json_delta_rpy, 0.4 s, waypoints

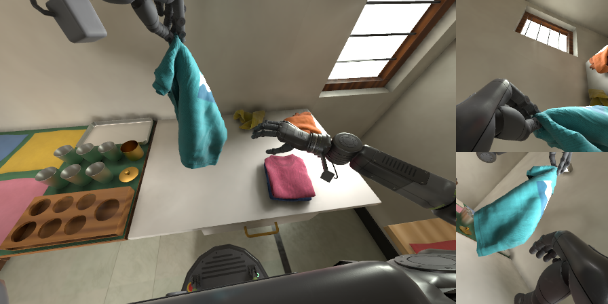R 419 -179 1003, 42 61 -67, 29 61 74, 70, tips 15 4 124, 21 89 126, 4 89 125, -12 89 122, -27 88 110. L 460 38 1298, 63 -11 -77, -34 85 -39, 0, tips 16 -40 125, 23 -53 127, 4 -48 126, -12 -47 121, -28 -49 109. Base. Head -8 48. Camera 88 -12 1380, 63 -9 -77, -14 -99 0

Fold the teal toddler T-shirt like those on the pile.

{"right": {"position": {"x": 26.9, "y": -0.2, "z": 1.3}, "rotation": {"roll": -0.9, "pitch": -0.2, "yaw": 3.3}, "grip": 0.72, "thumb": {"thumb_x": 0.1, "thumb_y": 0.9, "thumb_z": 0.0}, "index": {"index_x": 0.0, "index_y": -0.2, "index_z": 0.0}, "middle": {"middle_x": 0.1, "middle_y": 0.0, "middle_z": -0.2}, "ring": {"ring_x": 0.0, "ring_y": -0.3, "ring_z": 0.0}, "little": {"little_x": -0.9, "little_y": 3.6, "little_z": -1.4}}, "left": {"position": {"x": -8.2, "y": -4.3, "z": -1.9}, "rotation": {"roll": 0.2, "pitch": 3.4, "yaw": -12.7}, "thumb": {"thumb_x": 5.4, "thumb_y": -44.1, "thumb_z": -27.5}, "index": {"index_x": -5.2, "index_y": 28.9, "index_z": -15.3}, "middle": {"middle_x": 1.0, "middle_y": 11.9, "middle_z": -7.5}, "ring": {"ring_x": 0.0, "ring_y": 0.2, "ring_z": -0.1}, "little": {"little_x": 0.1, "little_y": 0.0, "little_z": 0.0}}, "base": {"forward": 0.1, "left": 0.0, "turn_left": 0.0}}
